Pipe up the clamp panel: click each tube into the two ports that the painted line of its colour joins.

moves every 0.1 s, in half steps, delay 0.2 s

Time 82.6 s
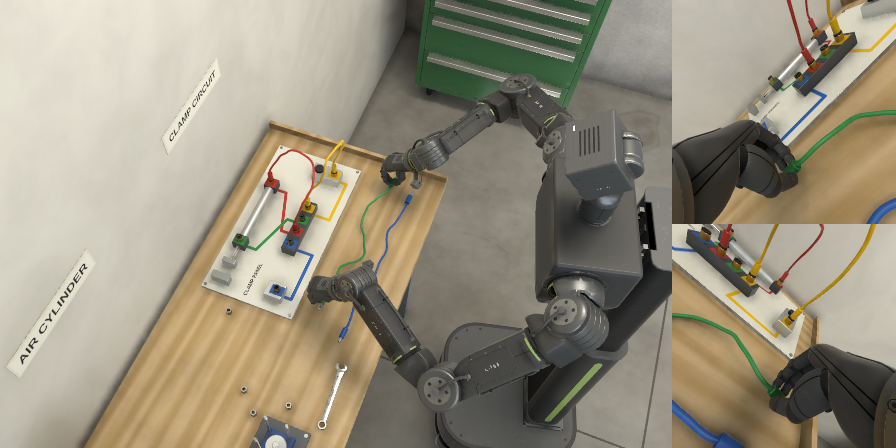C558 R532889523500600499411500546008t513527604i519549606m505547605r491535547l482535543e616838556 L485888436501600501590500457008t512472604i519451605m506451605r492466548l482466544e551852366

R481466404461502521500 L492464470541496482500
R483466403461502521500t500517494r500501499 L492464470539496483500
R484466405460502522500 L493466471539496483500
R485468409461502521500 L493468471538496484500
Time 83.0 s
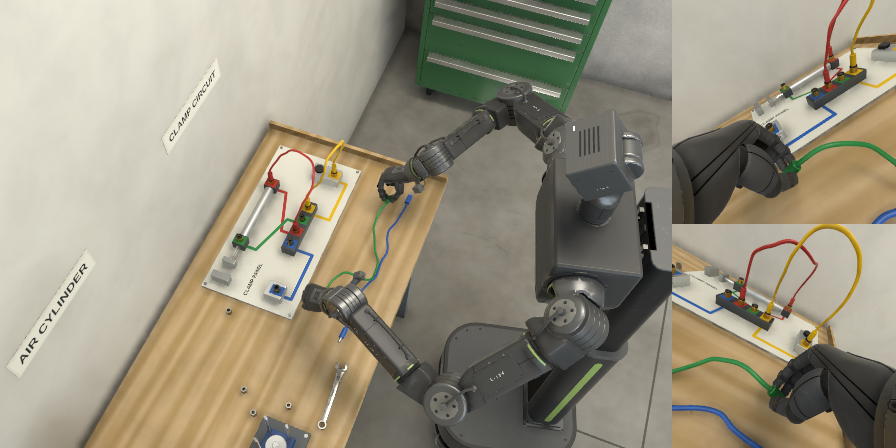C558 R528882505487596475412500547008t513527604i519548606m505547605r491535547l482535543e614843553 L484882432512596526591500459008t512472604i519451605m506451605r491465547l482465543e553852359

R484470419467502520500e485536471 L495470475536496485500
R488478436474502515500 L497476481528498488500
R492484452481500511500 L497484485520498491500
R497490471487500506500 L499490491514498496500
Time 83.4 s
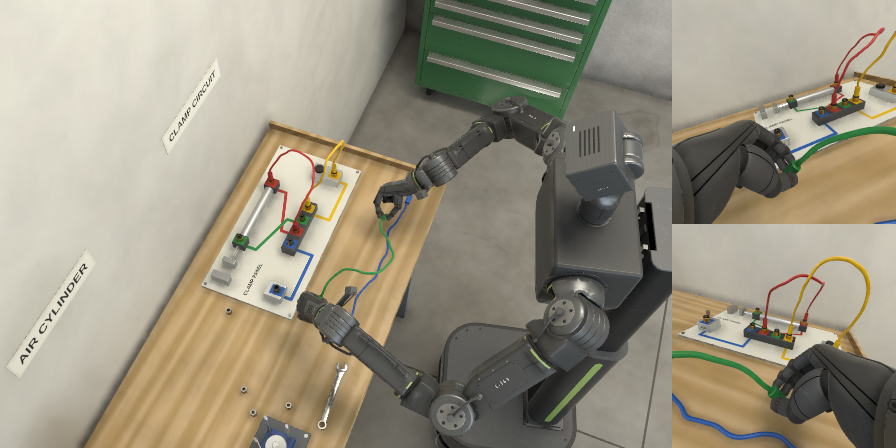C558 R524876488475585454412500548008t511527604i519548605m505548605r491536547l482535543e611851548 L482876428520585548592500461008t512472604i519451605m506451605r491465547l482465543e555852355

Lt504482493r500499500
hold
hold
hold
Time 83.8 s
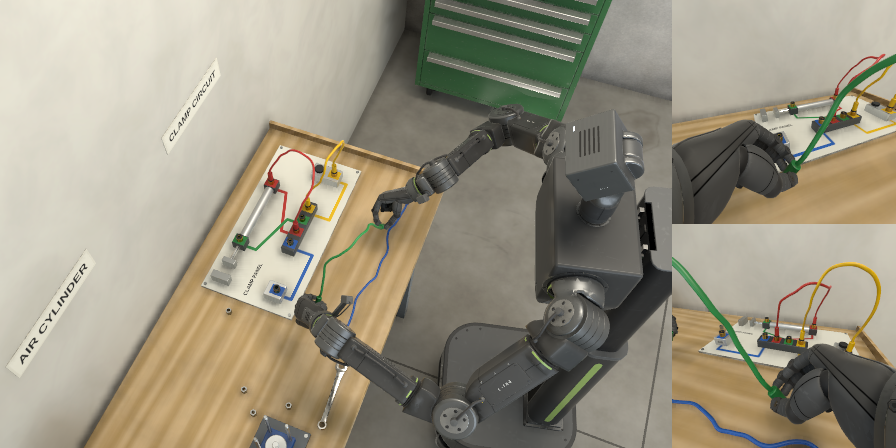C558 R523874481471579447413501549008t511527604i519548605m505548605r491536547l482535543e610854545 L482873426523579557593500463008t512472604i519451605m506451605r491465547l482465543e557853354

L502498499
L503498501
R503500501
hold
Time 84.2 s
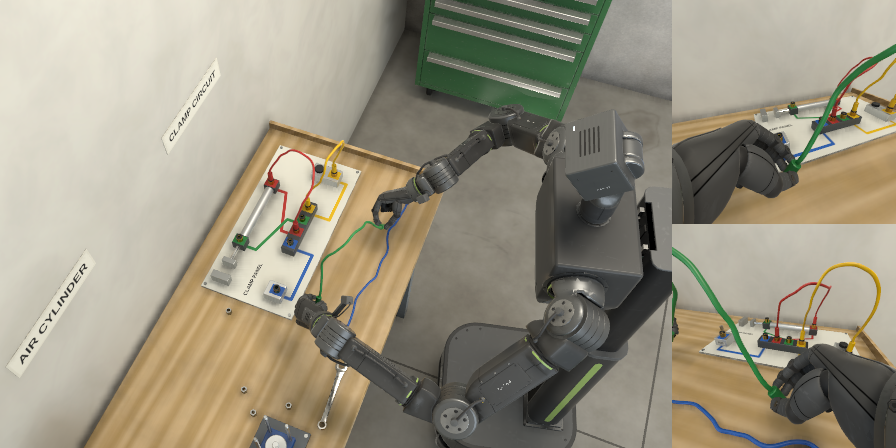C558 R523874481471579446413501549008t511527604i519548605m505548605r491536547l482535543e610854545 L482873426523579557593500463008t513471604i520451605m506451605r491464547l482465543e557853354

L503498501
Lt502483494m499510495
Rt503517494i499492497
hold
B502502496
B509508486
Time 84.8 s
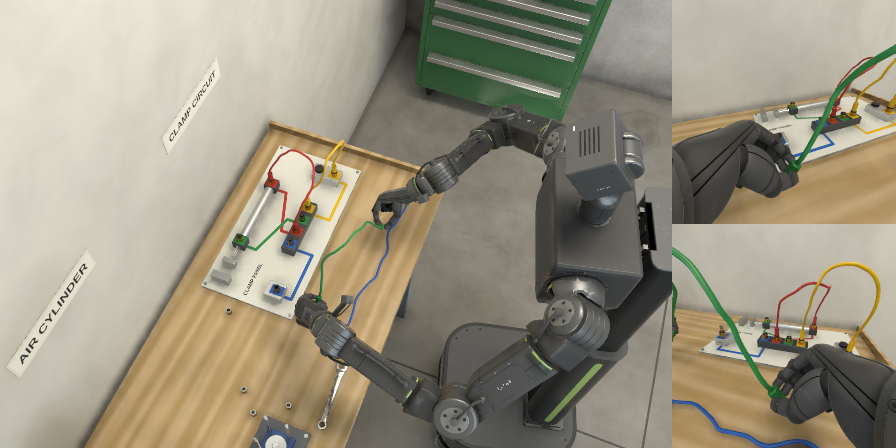C558 R523874481471579446413501549008t511527604i519548605m505548605r491536547l482535543e611854545 L482873426523579557593500463008t513472604i520451605m506452605r491464547l482465543e557853354

B518516471
B527524456
B535530445
B540534437
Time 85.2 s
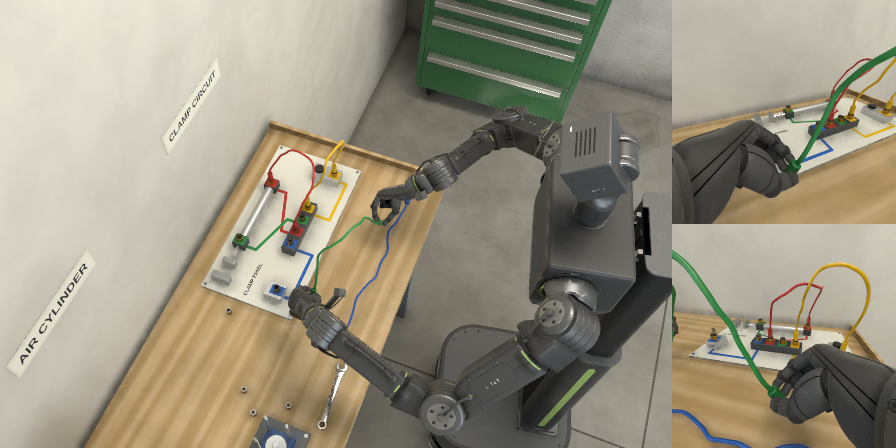C558 R521874485467579448416501554008t511527604i520548605m505548605r491536547l482535543e611854544 L477873433526579556590500457008t513472604i520451605m506452605r491464547l482465543e549853355

B543537431
B544537429
B543535432
B539532439
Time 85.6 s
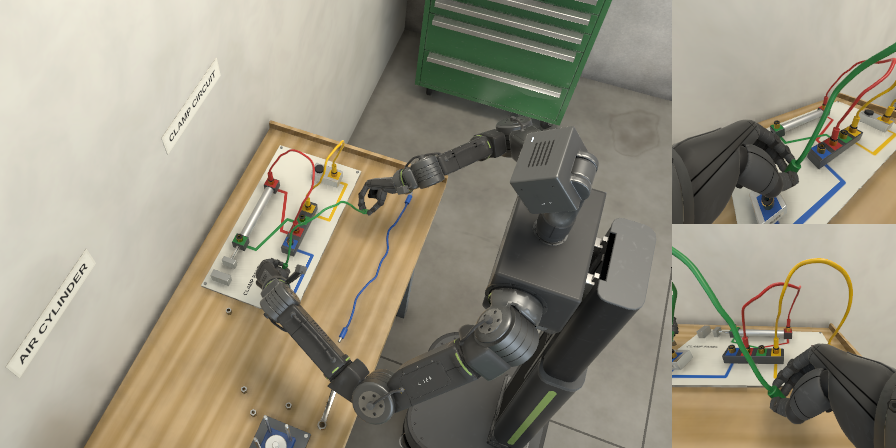C558 R511874496457579457430501571008t511527604i520548605m505548605r491536547l482535543e613854533 L456873455538579548578500438007t513472604i520451605m506452605r491464547l482465543e507853365

B532528448
R506498501 B524521460
B515514475
B506506490
